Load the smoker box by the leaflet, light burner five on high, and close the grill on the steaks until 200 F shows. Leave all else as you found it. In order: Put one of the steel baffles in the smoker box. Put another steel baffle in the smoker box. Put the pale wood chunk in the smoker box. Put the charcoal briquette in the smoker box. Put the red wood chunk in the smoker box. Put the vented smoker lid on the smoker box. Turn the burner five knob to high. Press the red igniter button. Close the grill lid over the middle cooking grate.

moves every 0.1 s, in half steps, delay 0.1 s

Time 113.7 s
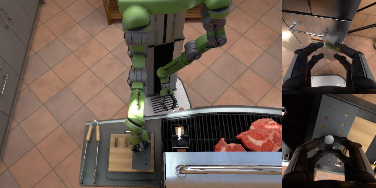C565 R484825328506597477406498467019t519484646i518518646m482505641r482495641e483794413 L532913415517550415402500480028t518522647i518478647m482478647r482522647e564818472

R525390512477500501500
R546404515480500501500
R571426517487500499500
R593452518
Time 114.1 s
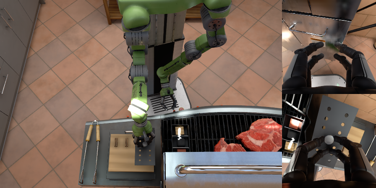C565 R493806330506593465405494468019t519484646i518518646m482505641r482495641e485789417 L532913416517550415402500480028t518522647i518478647m482478647r482522647e564818472

R605476518497500500500
R608492521
R609500527
R605508534501500499500
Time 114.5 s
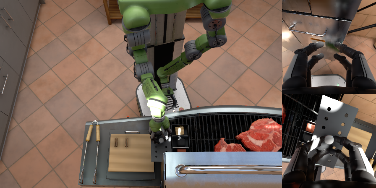C565 R515804333505593464405493468019t519484646i518518646m482505641r482495641e493787418 L532913415517550415402500480028t518522647i518478647m482478647r482522647e564818472

R598520544504498498500
R588532552507498498500
R579546553510500498500
R560562539513500498500
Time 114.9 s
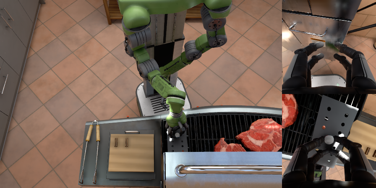C565 R534811343506595468405495468018t519484646i518518646m482505641r482495641e498787422 L532913415517550415402500480028t518522647i518478647m482478647r482522647e564818472

R535580516514500499500
R513580495513500498500
R499570486510500498500
R494550486507500498500
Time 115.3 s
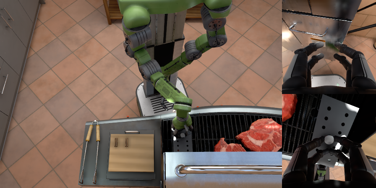C565 R539828343506597478405498468019t519484646i518518646m482505641r482495641e499791421 L532913415517550415402500480028t518522647i518478647m482478647r482522647e564818472

R494534492504500498500
R496518496501500499500
Re505528488
R500496500500500500500
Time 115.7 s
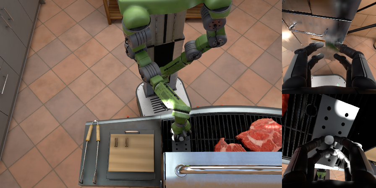C565 R538833342506598481405500467019t519484646i518518646m482505641r482495641e499793419 L532913415517550415402500480028t518522647i518478647m482478647r482522647e564818472

Re504524493
hold
hold
Re500510500
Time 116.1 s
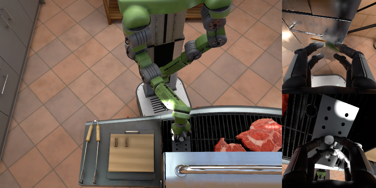C565 R538833341506598481405500467019t519484646i518518646m482505641r482495641e499795418 L532913415517550415402500480028t518522647i518478647m482478647r482522647e564818472

hold
hold
Ri500467483
hold
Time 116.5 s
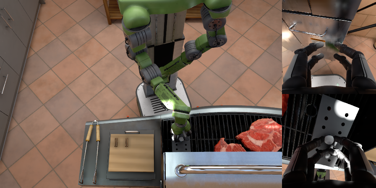C565 R538833341506598481405500467018t519484646i518518646m482505641r482495641e499796418 L532913415517550415402500480028t518522647i518478647m482478647r482522647e564818472

hold
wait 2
R497494503
hold
hold
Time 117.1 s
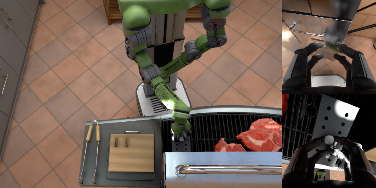C565 R538833341506598481405500467018t519484646i518518646m482505641r482495641e499795418 L532913415517550415402500480028t518522647i518478647m482478647r482522647e564818472

R500496503
hold
hold
R501500501499500499500
R501504501
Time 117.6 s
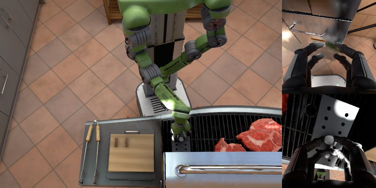C565 R538833341506598481405500467018t519484646i518518646m482505641r482495641e499796418 L532913415517550415402500480028t518522647i518478647m482478647r482522647e564818472

R501506501
R501506501501500499500
R501508501
R501508501
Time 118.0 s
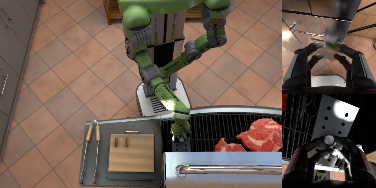C565 R538836341507598482405501467018t519484646i518518646m482505641r482495641e499796418 L532913415517550415402500480028t518522647i518478647m482478647r482522647e564818472

R500508503
R500506503
R499504504
hold
